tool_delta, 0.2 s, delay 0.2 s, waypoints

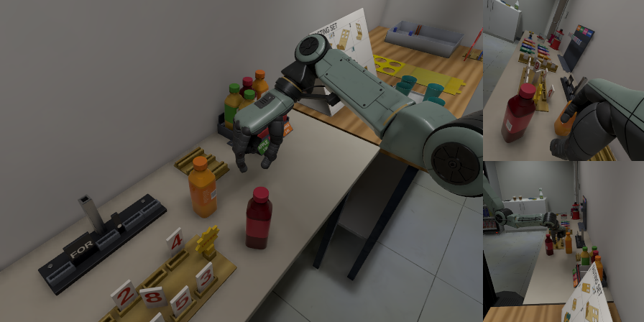R 38 455 486, -7 97 -22, -92 -15 -37, 19, tips 19 29 149, 20 83 150, 8 52 89, -14 48 80. Base. Camera 606, 1 68 74, 100 -2 0

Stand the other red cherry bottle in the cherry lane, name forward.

R500500495500500500501t500501500i500500500m500500499r500501499 B500500500
